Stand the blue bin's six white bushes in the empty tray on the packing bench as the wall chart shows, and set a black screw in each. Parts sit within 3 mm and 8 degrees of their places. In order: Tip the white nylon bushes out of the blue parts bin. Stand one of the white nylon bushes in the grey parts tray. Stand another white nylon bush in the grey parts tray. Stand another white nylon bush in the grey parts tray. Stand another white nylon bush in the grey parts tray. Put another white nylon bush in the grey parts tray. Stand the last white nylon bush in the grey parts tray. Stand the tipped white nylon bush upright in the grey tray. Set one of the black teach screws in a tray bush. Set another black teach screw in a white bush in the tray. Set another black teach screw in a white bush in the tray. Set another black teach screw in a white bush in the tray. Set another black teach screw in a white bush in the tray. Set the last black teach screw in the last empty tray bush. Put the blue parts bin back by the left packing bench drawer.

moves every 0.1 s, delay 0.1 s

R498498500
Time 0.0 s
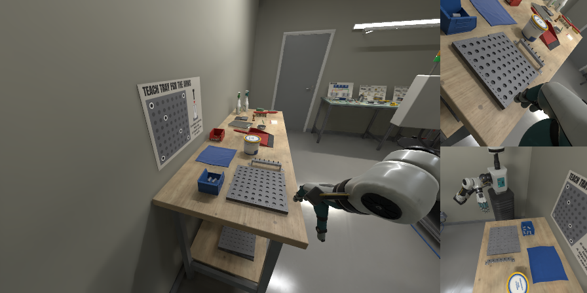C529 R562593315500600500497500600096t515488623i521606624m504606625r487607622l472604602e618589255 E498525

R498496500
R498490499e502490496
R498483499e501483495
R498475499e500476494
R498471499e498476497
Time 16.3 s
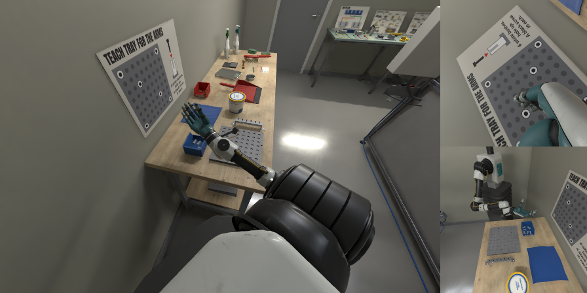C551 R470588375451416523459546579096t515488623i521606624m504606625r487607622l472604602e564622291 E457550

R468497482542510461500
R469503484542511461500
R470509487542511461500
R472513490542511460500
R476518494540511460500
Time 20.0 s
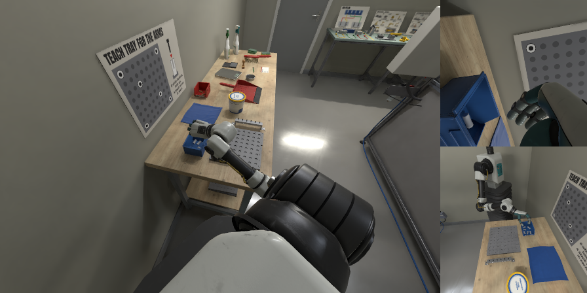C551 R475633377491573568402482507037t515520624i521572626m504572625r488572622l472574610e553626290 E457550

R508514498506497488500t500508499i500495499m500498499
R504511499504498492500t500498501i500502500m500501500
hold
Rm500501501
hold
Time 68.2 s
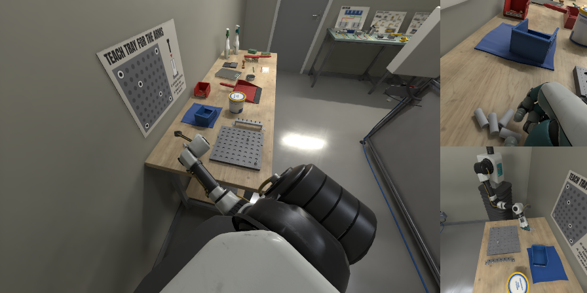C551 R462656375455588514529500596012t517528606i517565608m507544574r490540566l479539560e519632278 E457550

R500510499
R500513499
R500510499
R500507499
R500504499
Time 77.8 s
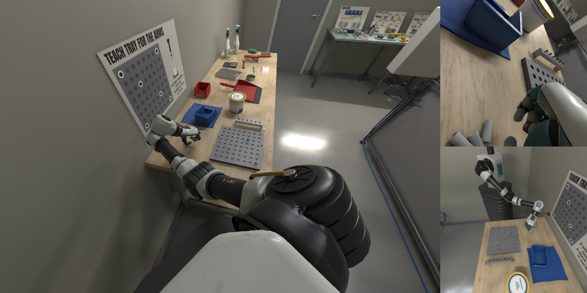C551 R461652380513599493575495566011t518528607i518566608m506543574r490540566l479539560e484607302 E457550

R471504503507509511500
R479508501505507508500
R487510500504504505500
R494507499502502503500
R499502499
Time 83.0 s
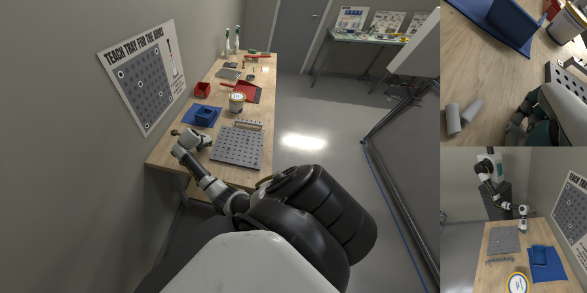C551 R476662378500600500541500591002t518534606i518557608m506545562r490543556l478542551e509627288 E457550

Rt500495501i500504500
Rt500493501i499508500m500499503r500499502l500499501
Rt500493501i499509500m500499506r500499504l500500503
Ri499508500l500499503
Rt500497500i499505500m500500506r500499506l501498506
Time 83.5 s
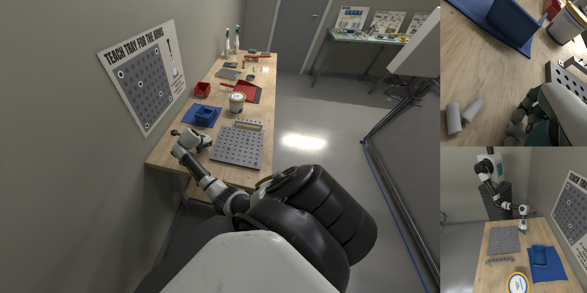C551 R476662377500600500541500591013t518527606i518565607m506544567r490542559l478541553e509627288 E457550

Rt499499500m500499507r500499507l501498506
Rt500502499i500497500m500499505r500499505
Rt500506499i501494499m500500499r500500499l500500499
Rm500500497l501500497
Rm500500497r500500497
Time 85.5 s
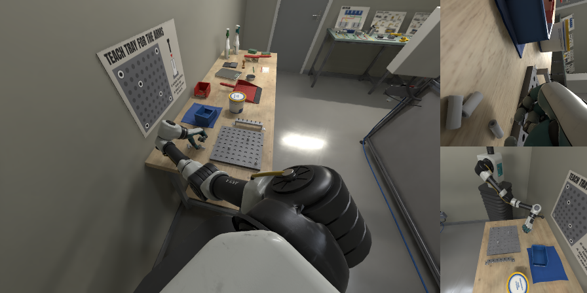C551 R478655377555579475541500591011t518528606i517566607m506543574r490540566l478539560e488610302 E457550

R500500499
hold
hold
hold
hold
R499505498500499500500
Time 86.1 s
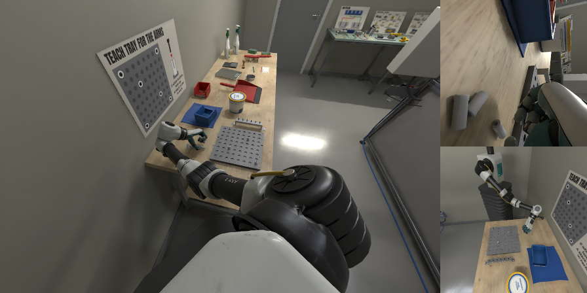C551 R478655377556579475541500591011t518528606i517566607m506543574r490540566l478539560e488610302 E457550

R498510497
R499513497
R500510498
R500506499
R500503499
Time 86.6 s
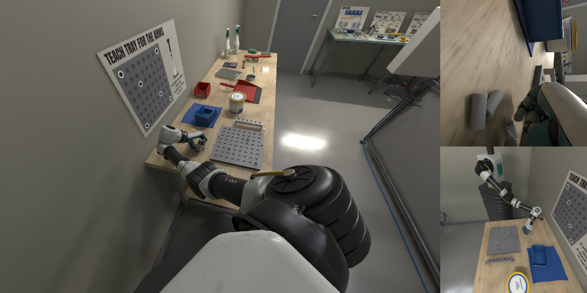C551 R477661376556579475540500591011t518528606i517566607m506543574r490540566l478539560e488610302 E457550

hold
hold
R500499498t500505500i500496500
hold
Ri500496500
Ri500496500
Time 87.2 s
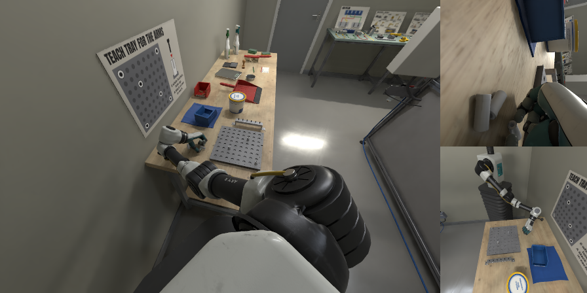C551 R477661376556579475540500591005t517533606i518563607m506543574r490540566l478539560e488610302 E457550

Ri500496500
Rt500501500i500496500
Rt500502500i500496500
Rt500503500i500496500
Rt500499500i500499500
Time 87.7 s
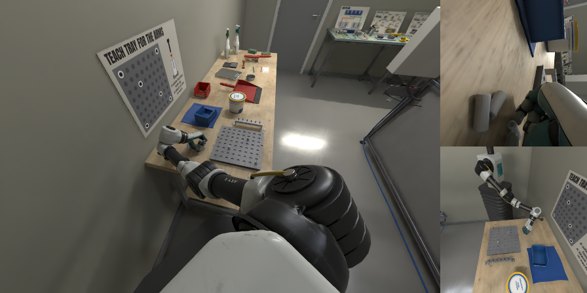C551 R477661377556579475540500591002t517534606i518559608m506543574r490540566l478539560e488610302 E457550

Rt501501499i501498499m500500498r500500498l501500499
Rt501503498i501497498m500500497r500500497l501500497
Rm500500497
Rt500504498i500496498m500500497r500500497l501500497
Ri500496499m500500497r500500497l501501497
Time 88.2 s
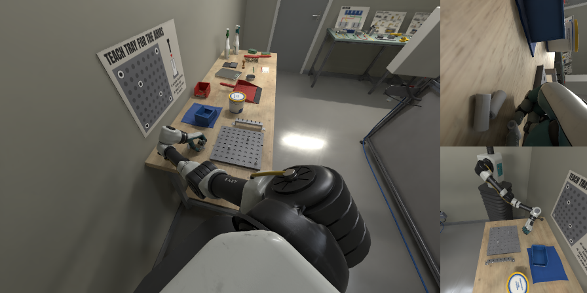C551 R477661376556579475540500591001t517535606i519559607m506543571r490540563l479539557e488610302 E457550

Rm500500497
Rm500500497r500500497l500500498
Rt501504499m500500497l500500498
R500497498m500500497r500501497l500500498
R502493499501500501500
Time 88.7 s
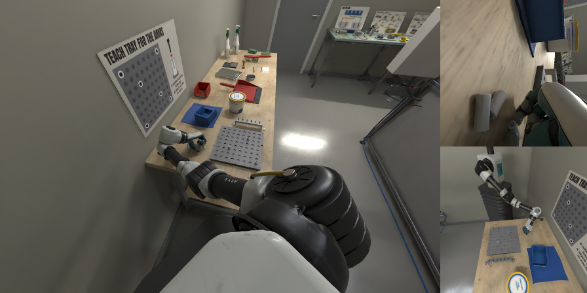C551 R477661376556579475540500591001t518535606i518559607m507543566r491540559l479540553e488610302 E457550

R505486500503502502500m500501498l500501499
R514480502506505504500t500502499i500498499r499502499
R525476505508508507500m500501501r499501501l500501501
R537474508511510510500m500500502l500500502
R546473511514512512500m500500503r500500502
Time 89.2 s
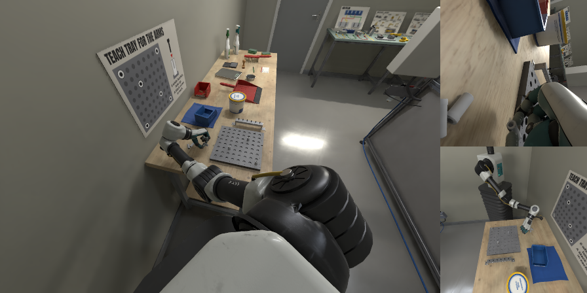C551 R483654378549585478547496588002t518535606i518559608m507544565r490542558l479541553e493614301 E457550

R554471513517515513500
R560469514518516515500
R564470515519517516500
R567475516520518517500
R568486516520518517500
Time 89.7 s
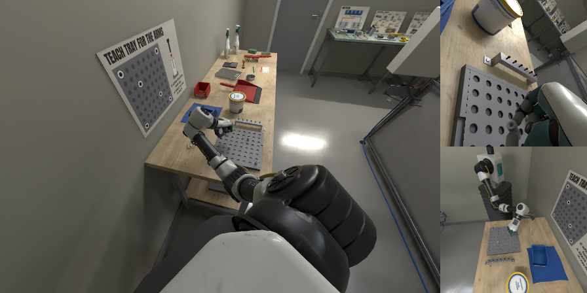C551 R513641387519598499572487568002t518535606i518559608m507544567r490542559l478540554e524622305 E457550

R568498515519517516500
R564508514518516515500
R558513513517516515500
R552514512516514514500
R547513510515513512500i501497499
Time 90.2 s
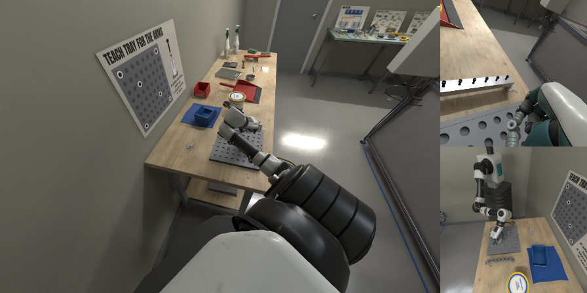C551 R542645395496596526590492542002t518535606i518559608m507544567r490542559l478540554e565613305 E457550

R540511509512511510500t500503499
R533511507510510509500i501496498m500500499r500500499l500500499
R525511506508507507500t500504498m500500498r500500498
R517512503506505505500t500503498m500500497r500501498l500501498
R508510502504503503500t500502499i500498499m500500499r500500499l501501499
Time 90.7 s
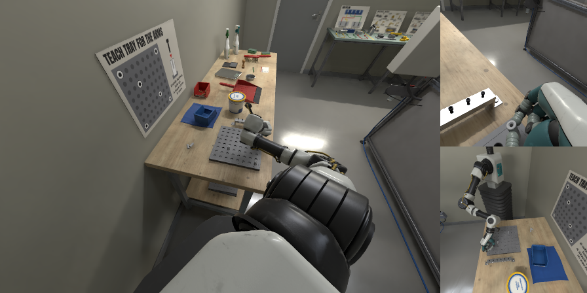C551 R556651400488590542596499528002t517535606i519558608m507544565r490542558l478541553e581601303 E457550

R503505500m500500501r500500501l501500501
Rm500500502r500499502
Rm500500502l500499502
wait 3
R499499500
hold
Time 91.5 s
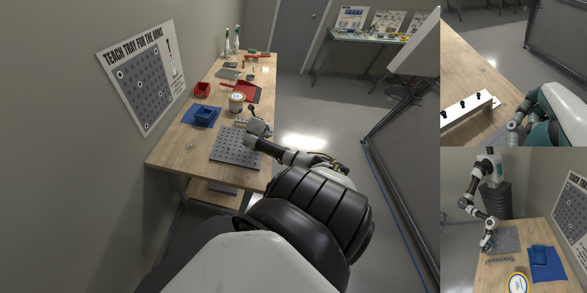C551 R557652400488589544596500527002t517534606i518558608m507544567r490541560l478540554e581602303 E457550

hold
hold
R499500501
R498502502
R498503501
R499504500
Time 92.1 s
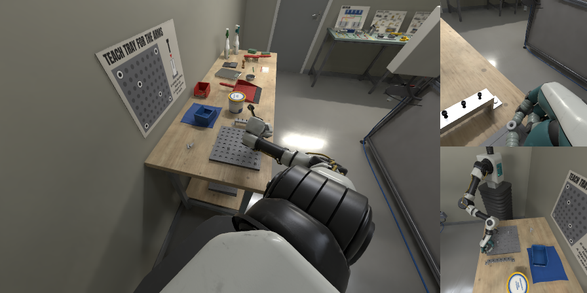C551 R557653401488589544596500527002t517534606i518558608m507544567r490541560l478540554e579604303 E457550

R499502500501500500500
R499501501502500500500
R499500501503500501500
R499500500505500502500
R500501499507500502500
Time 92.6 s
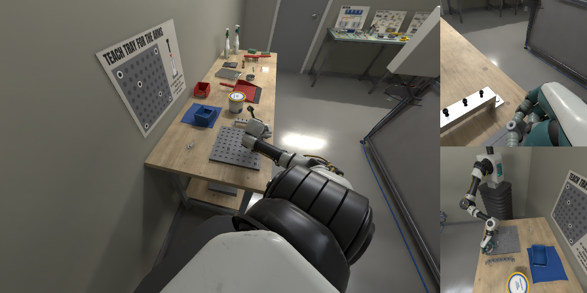C551 R557655401487588546596500527002t517534606i518558608m507544567r490541560l478540554e578605302 E457550

R500501497509500502500
R500501496508500502500
R499500496506500502500
R500499496
R500500496
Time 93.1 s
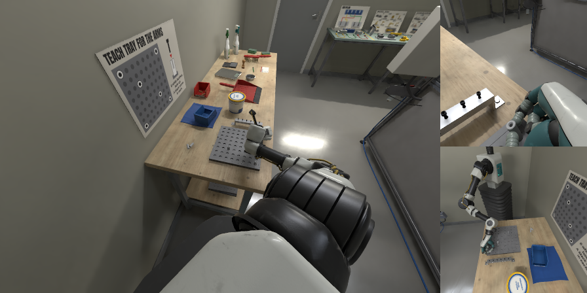C551 R557655401484581556596500527002t517534606i518558608m507544567r490541560l478540554e582604298 E457550

R500499497
hold
hold
hold
Rt500501500i500499500
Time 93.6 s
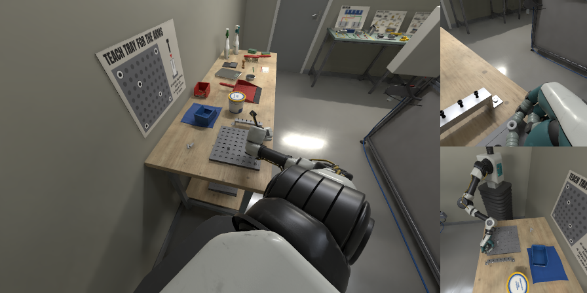C551 R558655400484581556596500527002t517534606i518558608m507544567r490541560l478540554e582604298 E457550

Rt499500500i500499500
Rt500498500i500502500
Rt500495502i499504500
Rt500489500i499512500m500500502r500500502l500500501
Rt499489501i498514500m500499504l500500502
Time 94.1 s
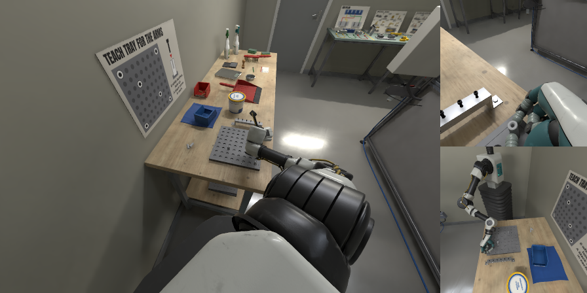C551 R558656400484581556596500527007t517531607i518561608m507544567r490541560l478540554e582604298 E457550

Rt500491501m500499505r500500503l500500503
R499499499t499496500m500500504l500500502
Rt500498499i500501500m500500503r500500502l500500502
Rr500500502
hold
Rr500500502l501500501
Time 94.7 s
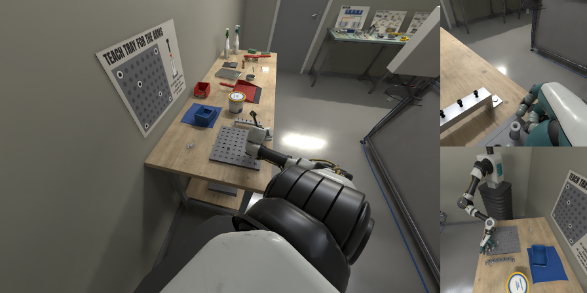C551 R558656400484581556596500527024t517520606i516574608m507543574r490541565l478540559e582604298 E457550

Rr500499501
Rr500499501l501499501
Rm500500501r500499501
hold
R499493500
R498485500500499499500
R491479499499495498500
R479479496498489496500
R465483493497483494500
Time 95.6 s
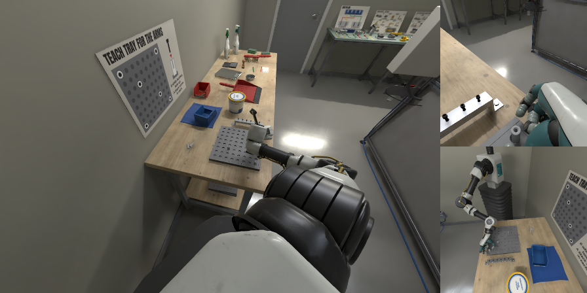C551 R556651399483582555595499531024t517520606i516574608m507543575r490540566l479539559e586599300 E457550

R453488491496479492500
R442492490495476490500
R434494488494473489500
R429495487494471488500
R427495487494469488500
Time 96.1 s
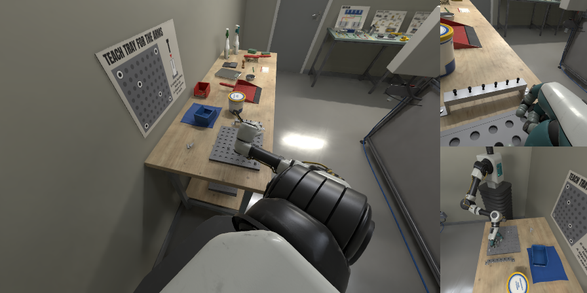C551 R531646394478589540576490564024t517520606i516574608m507543575r490540566l479539559e571615296 E457550

R427497487494469488500
R427499487493469488500
R428503487493469488500
R428505487494469488500
R431507487494470488500
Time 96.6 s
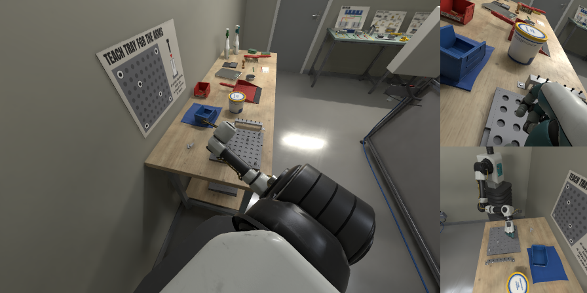C551 R496647387481596519532487594024t517520606i516574608m507543575r490540566l479539559e540628292 E457550

R434507487494471489500
R440506488495474490500
R446506489496477491500
R452506490496480492500
R460506492496483494500
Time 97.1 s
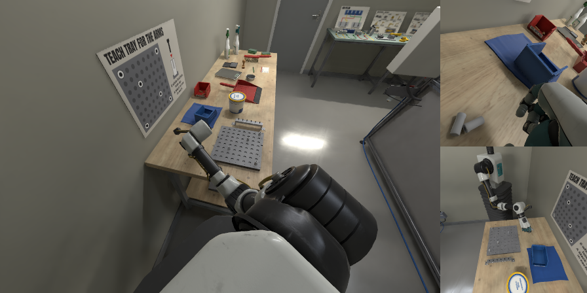C551 R470651382492600506491494599024t517520606i516574608m507543575r490540566l479539559e517628290 E457550

R469508493497486495500
R480511495498490497500
R489510496499494498500
hold
R499500498
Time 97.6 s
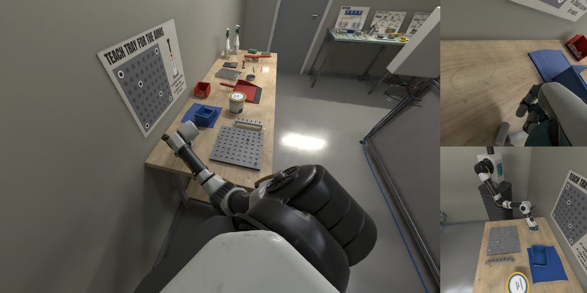C551 R456656379500600500469500595024t517520606i516574608m507543575r490540566l479539559e506626291 E457550

hold
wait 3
R501498498
hold
hold
hold
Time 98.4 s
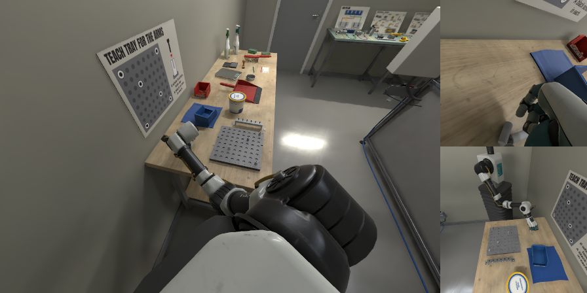C551 R456656379500600500469500595024t517520606i516574608m507543575r490540566l479539559e506626290 E457550

R500504499500499500500
R500510499500498500500
R501513499
R500510498
R500506498
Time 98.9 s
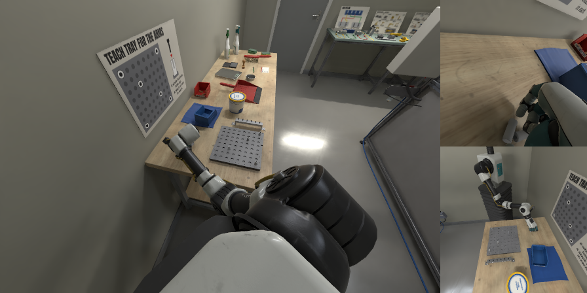C551 R457660379500600500467500595024t517520606i516574608m507543575r490540566l479539559e507626290 E457550

R499503498
R500501499
hold
hold
Rt500505500i500495500
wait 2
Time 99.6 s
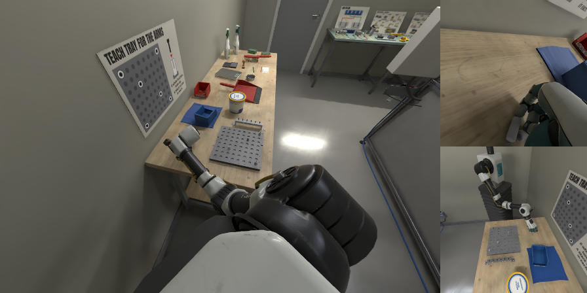C551 R456662379500600500467500595022t517521606i517573607m507543575r490540566l479539559e508626290 E457550

Rt500503500i500495500
hold
Rt500497500i500498501
Rt500499499i500499499m500500499r500500499
Rt500503498i500497498m500500497r500500497l500500498
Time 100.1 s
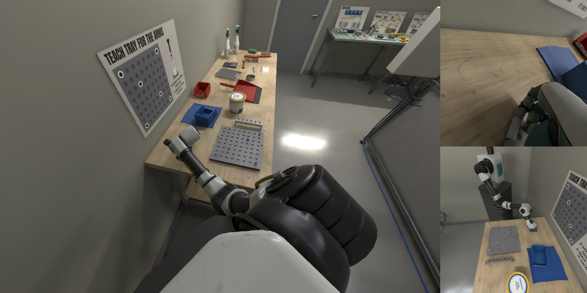C551 R456662379500600500467500595017t517524607i517567608m507543575r490540566l479539559e507626290 E457550

Ri501497498
Rt501504499i501496499m500500497r500500497l501500497
Ri501495499m500500497r500500497
Rt500503500m500500497r500500497l501501498
Rm500500497r500500497l500500498
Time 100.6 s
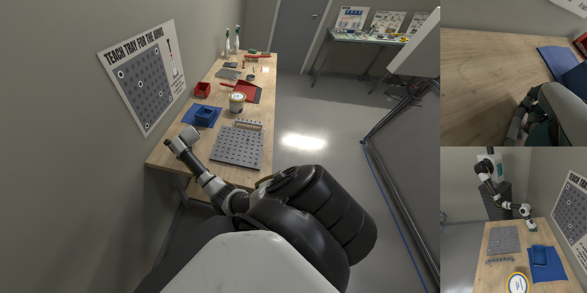C551 R456662379500600500467500595014t518526606i518567607m507544570r490540562l479539556e508626290 E457550

Rm500500497r500500497l500500498
R500497499
R500495499500499500500m500500497r500501497l500501498
R501491498501496500500
R503489496501491500500m500500497l500501498
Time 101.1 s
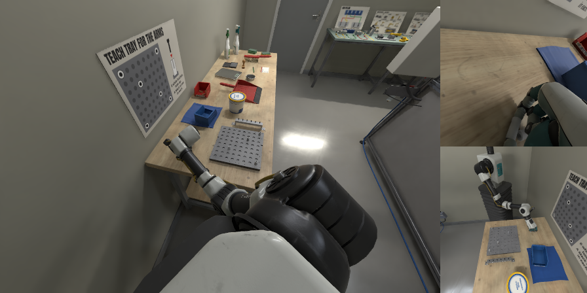C551 R456661379500600500467500594014t517526607i518567608m507544566r491540558l479540553e508626290 E457550

R507490492500485500500
R512492489500480500500t500503498m500501498r499501499l500501499
R516495486500475500500
R518497484500472500500
R519498484499470500500m500501500r500502499
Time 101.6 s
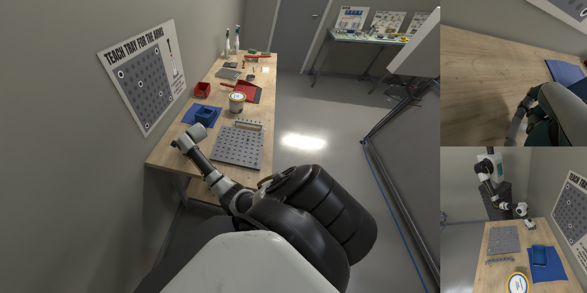C551 R461658375500600501440500580014t517526606i518567608m507545563r490542556l478541551e520629291 E457550

R518499484499471500500
R515501486500473500500
R513504488500477500500
R508507492499484501500
R504510496499490500500
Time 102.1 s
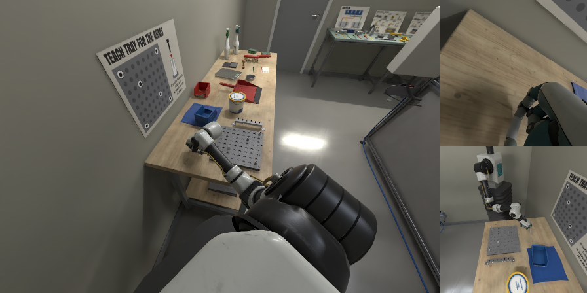C551 R469659368500600501412500547015t517526606i518567608m507545563r490543556l478541551e535628295 E457550

R500507498
hold
hold
R500499499
hold
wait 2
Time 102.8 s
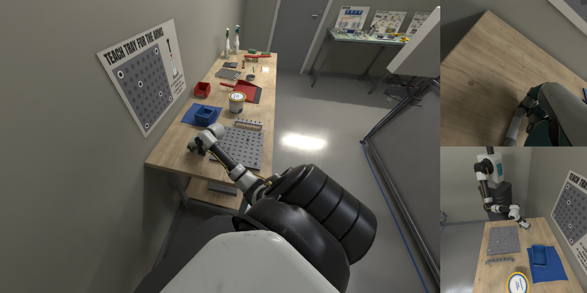C551 R469662368500600500409500541015t517526606i518567608m507545563r490543556l478541551e536627295 E457550

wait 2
Rt500501499i500497499
Rt500499500i500499500
R499499500t500498500i500502500
Rt500496500i500504500
Rt499494501i499507500m500499503r500499502l500499502
Rt499495500i499507500m500499506r500496503l500499504
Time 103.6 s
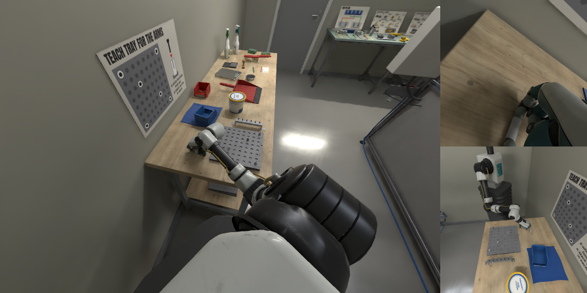C551 R469662368500600500409500541020t517522606i517570607m507545563r490543556l478541552e536627295 E457550

Rt499498500i499506501r500499505l500499503
Ri499504501m500500506r500499503l501499505
Rm500500505r500501505
Rm500499505l501499504
R500500499r500501503l500500502
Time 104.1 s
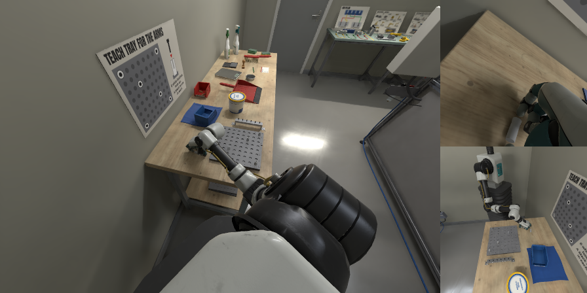C551 R469662368500600500409500541025t516520606i516575607m507544572r490541562l479539558e536627295 E457550

Rr500500502
Ri499501501l500500501
hold
R500496499i499500501r500499501
R499490499502500499500
R497485501506501497500i500499500
R494484505512502494500
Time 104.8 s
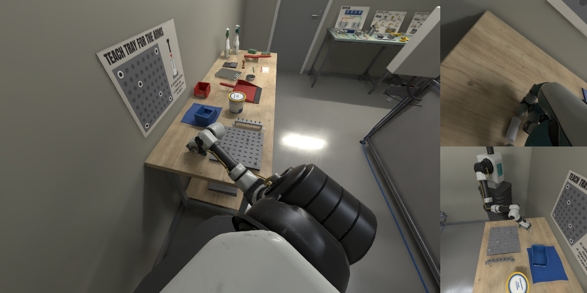C551 R469660368500600502409500541024t516520607i516576608m507543574r490540566l479539560e535628295 E457550

R491485509516503491500i500498499
R488488512519503490500
R487490515520503489500
R486492517522503489500
R487494517521503489500
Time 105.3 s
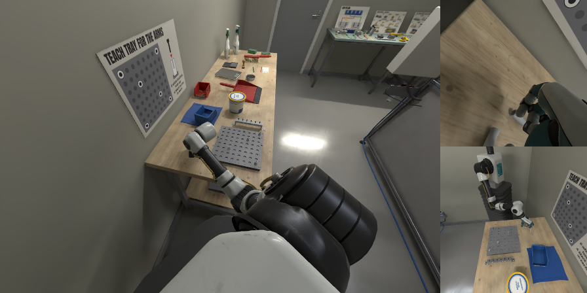C551 R465654375516595529411501546023t516520607i516574607m507543574r490540566l479539560e519630288 E457550

R488496515520503490500
R490499512517503491500
R492505508513502493500
R495507504508501496500
R498505501
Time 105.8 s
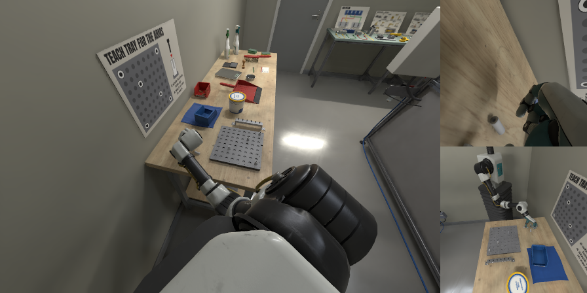C551 R461654383530580552413500550023t516520607i516574607m507543574r490540566l479539560e510629282 E457550

hold
R500499499501500500500
hold
hold
hold
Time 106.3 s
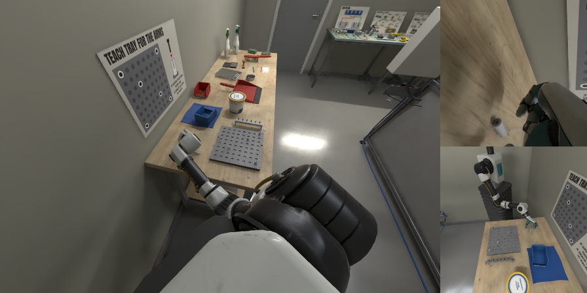C551 R461655383531579553413500550023t516520607i516574607m507543574r490540566l479539560e510630282 E457550

hold
R500504499500499500500t501504500i501495500
R500510499500498500500
R501513499i500495500
R500510499t500503500i500496500
R500507498
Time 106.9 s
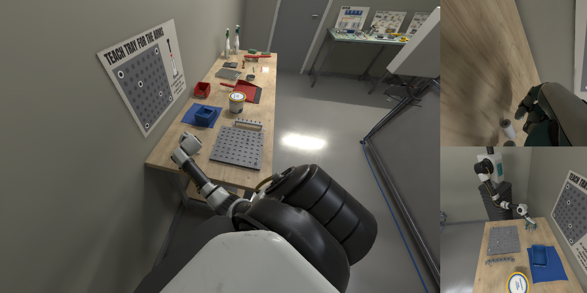C551 R461659383530579554413500548017t517524607i517568607m507543574r490540566l479539560e511630282 E457550

R500504498t500502500
Rt500503500
R500500499t500499500i500499500
Rt501502499i501496499m500500498r500500499l500500498
Rt501503499i501494499m500500497r500500497l501500497
Rm500500497
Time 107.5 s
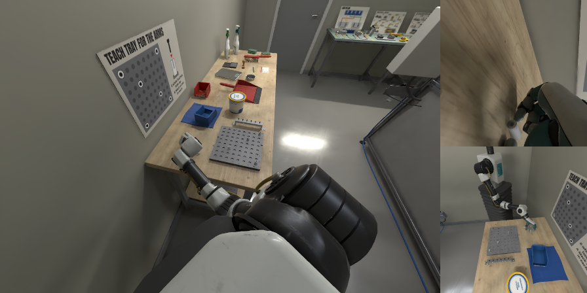C551 R461661383529579554413499548010t517528606i518563607m507543572r490540565l479539558e511630281 E457550

Rt500503499i500496499m500500497r500500497l501501497
Rt500503499i500497499m500500497r500500497
Ri500497500m500500497l500500498
Rt501503500m500500497r500500497l500500498
Ri501497500m500500497l500500498
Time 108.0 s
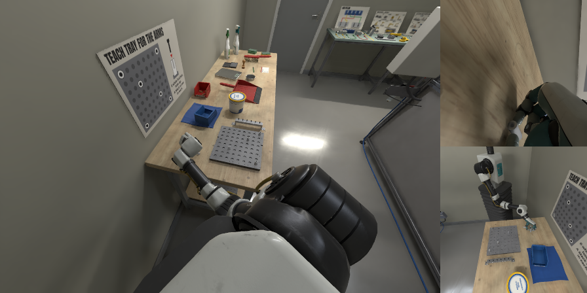C551 R461661383529579554413500548004t517532605i519559606m507543568r491540560l479540555e511630281 E457550

Rt500503500i500497500m500500497r500501497l500501498
Rt500503500i500497500m500500497l500501498
Ri500496499m500501498
R500498499r499501498l500501498
R500496499t501503499i501495499m500501499
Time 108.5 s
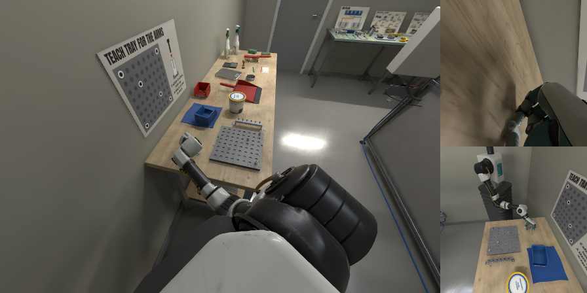C550 R461661383530579554413500548002t517534606i518558607m507544564r490541557l478541552e511630282 E457550

R502491501499502502500m500501499r499501499
R505486504497504505500t500502499i500497499m500501500r500501500
R511484508494507509500t499501499i500498499m500500502r500501502l500499502
R518487512492510512500m500499503r500500503l501499503
R525489516490513514500t500501499m500499503
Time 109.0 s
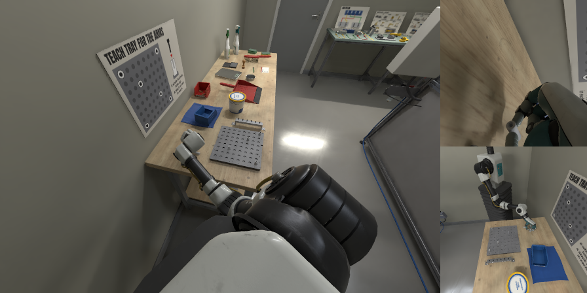C551 R464657385526584548416496554002t518534606i518558608m507545564r490542557l478541552e513630284 E457550

R529490519489515517500m500500503r500499502
R534491522487518520500
R538491525486520522500
R542491526484521524500
R543491526484522525500
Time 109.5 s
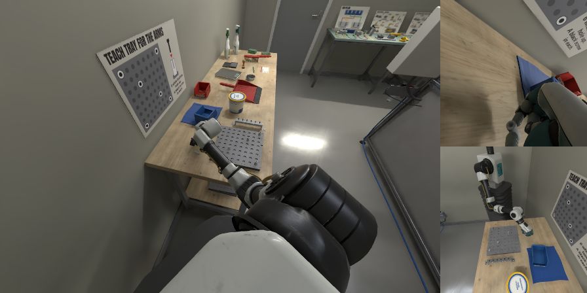C551 R481654396504598521441486580002t518534606i518558608m507544568r490541560l479541554e534625300 E457550

R543491526484522525500
R541491526485521524500
R537493522486518521500
R533494519488516518500
R528496516490514516500
